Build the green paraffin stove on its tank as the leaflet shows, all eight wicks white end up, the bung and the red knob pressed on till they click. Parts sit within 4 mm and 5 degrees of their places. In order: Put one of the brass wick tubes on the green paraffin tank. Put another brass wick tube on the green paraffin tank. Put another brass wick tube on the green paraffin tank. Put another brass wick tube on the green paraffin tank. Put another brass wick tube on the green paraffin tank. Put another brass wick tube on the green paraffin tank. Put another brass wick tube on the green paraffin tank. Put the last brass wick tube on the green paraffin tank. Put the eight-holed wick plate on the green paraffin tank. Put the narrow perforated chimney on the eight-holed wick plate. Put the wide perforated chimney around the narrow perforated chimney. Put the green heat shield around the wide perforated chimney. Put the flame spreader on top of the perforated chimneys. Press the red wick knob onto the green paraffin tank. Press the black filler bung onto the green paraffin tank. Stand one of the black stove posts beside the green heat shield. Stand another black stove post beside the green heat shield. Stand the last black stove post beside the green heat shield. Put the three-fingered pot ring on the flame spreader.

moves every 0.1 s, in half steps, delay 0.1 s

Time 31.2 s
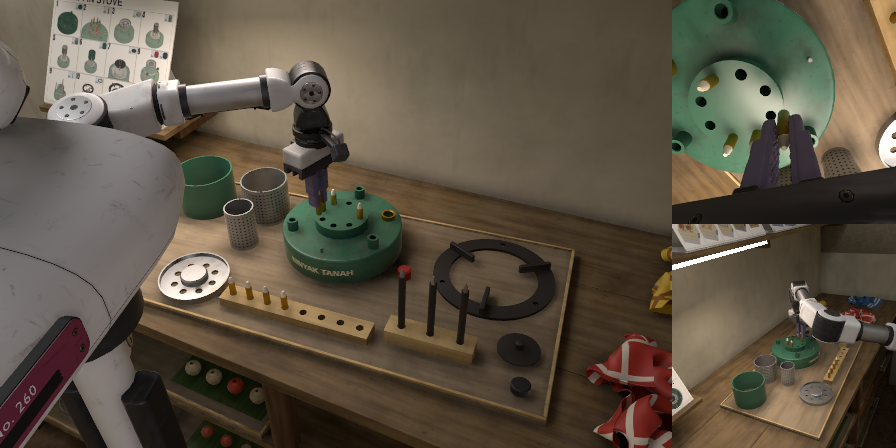C536 R484656483500600500432500427010e397603459

R504528514500502500500
R499528503
R500518500
hold
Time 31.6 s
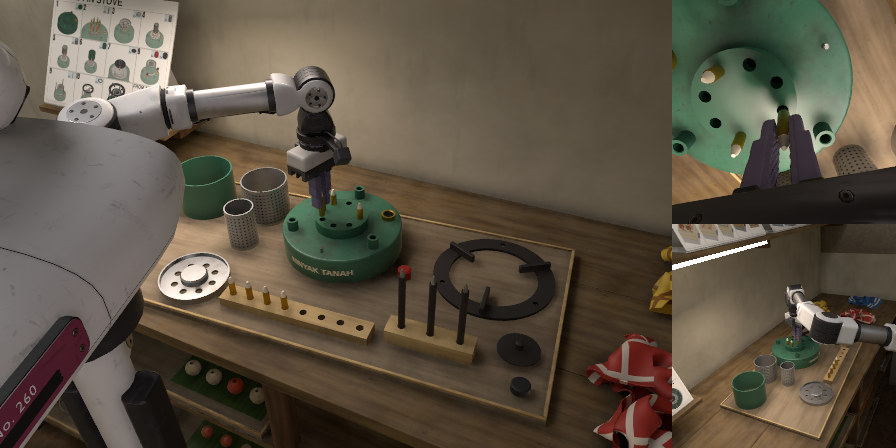C536 R485660485500600500431500428010e398605459

hold
hold
R498504501
R499508503
R498512501
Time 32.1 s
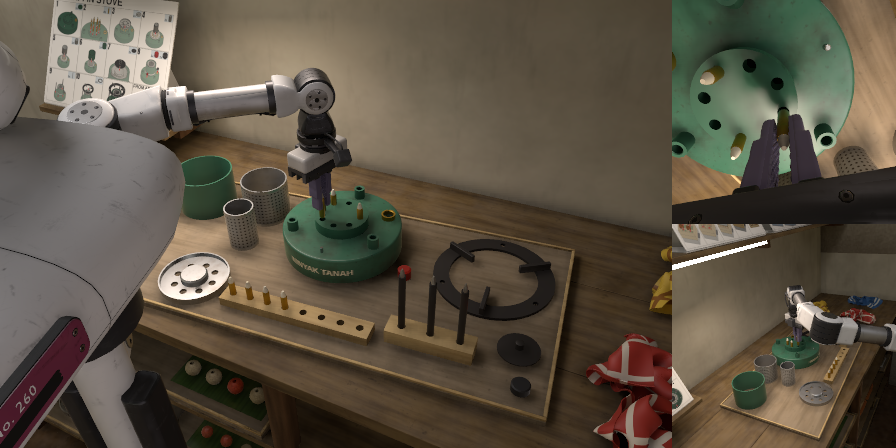C536 R485661485500600500431500428010e398606460

R500516500
R500524500
R500530500
R500524500
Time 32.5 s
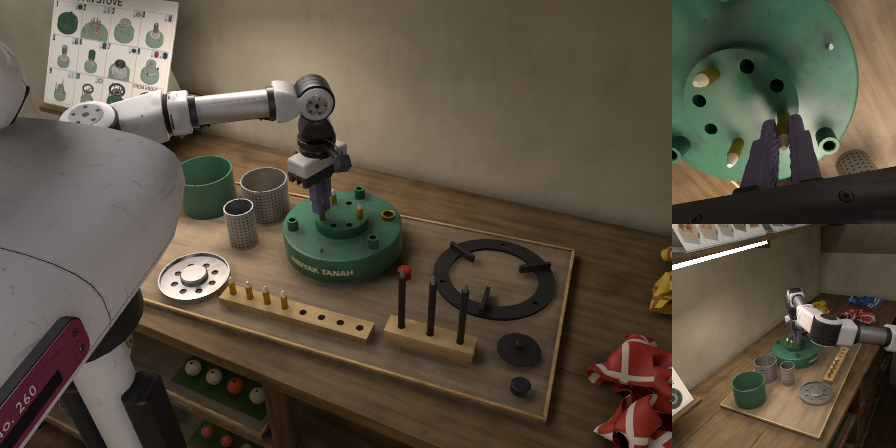C536 R485665485500600500431500428010e398608460

R500514500
hold
hold
hold
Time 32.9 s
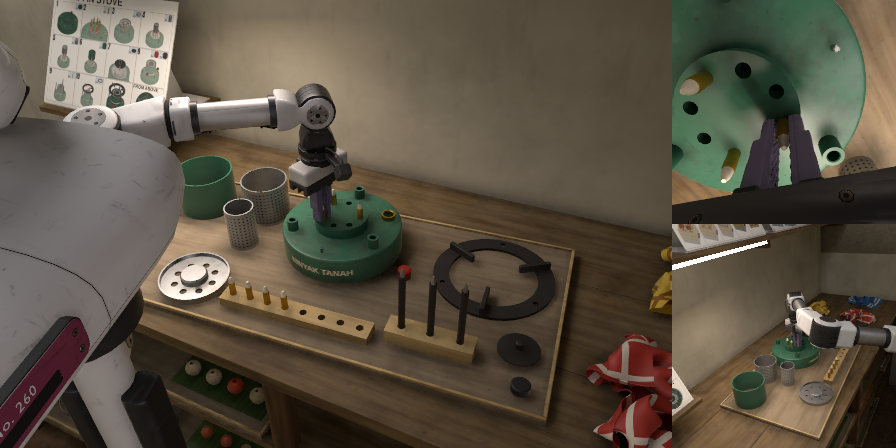C536 R485668485500600500431500427010e398609460

R500500500500500500510
R500500500500500500509
hold
hold
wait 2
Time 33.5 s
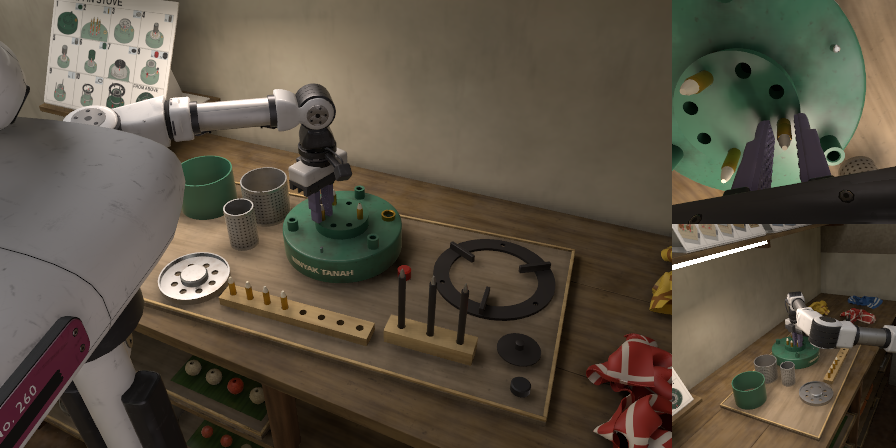C536 R485668485500600500431500427019e398609460

R500494500
R500484500
R500466500
R500450500
R497446490500498500500
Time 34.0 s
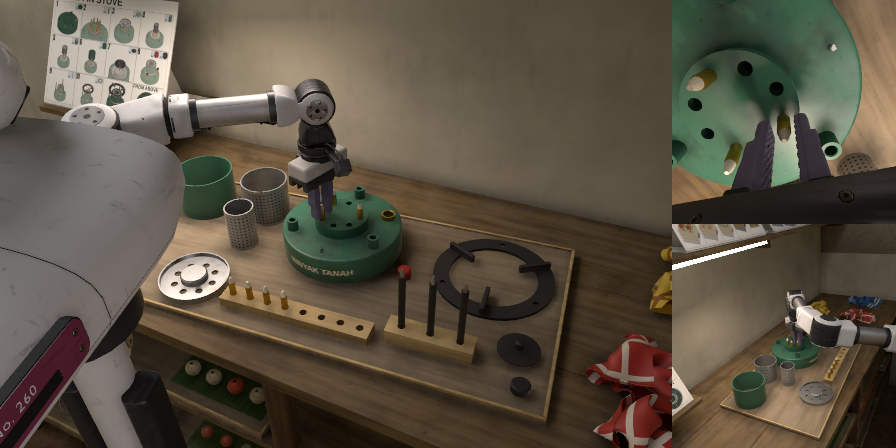C536 R485664485500600500431500428019e398607460

R488456472500496500500
R478476446500490500500
R468500417500484500500
R462522399500480500500
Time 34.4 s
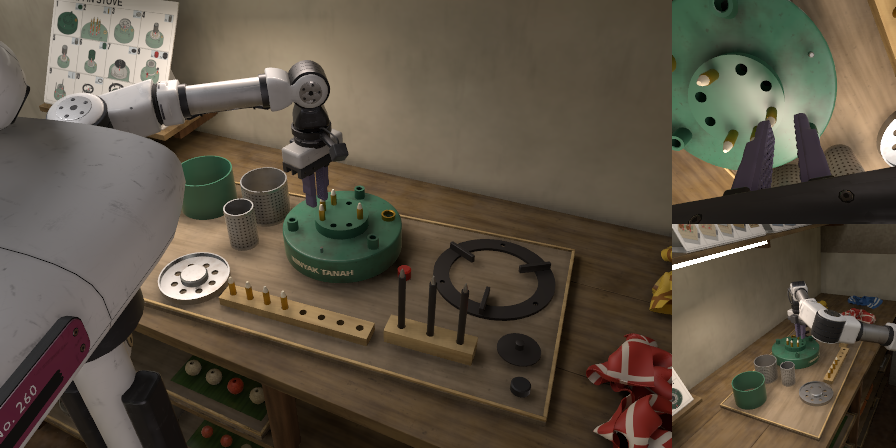C536 R481656477500600500435500424019e391601457

R460532396500480500500
R459538397500478500500
R459540394499478498500
R463544404497480499500
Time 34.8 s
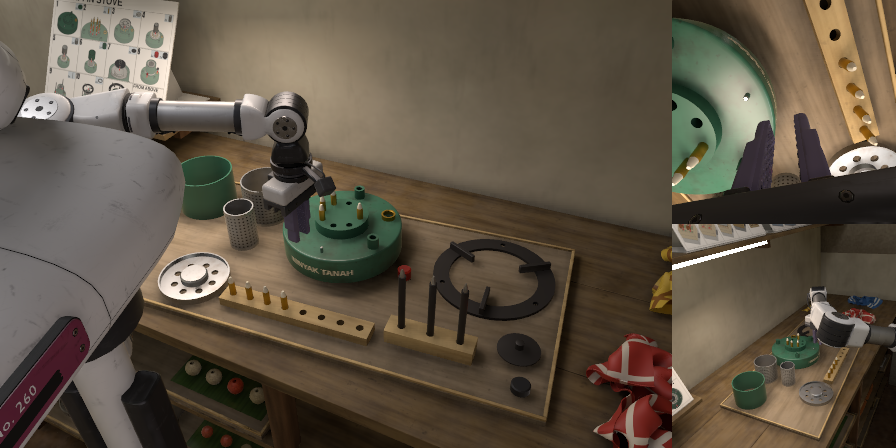C536 R473663456500600501447501415019e381600452

R470548420498486501500
R481556447498490501500
R491566473
R498564492
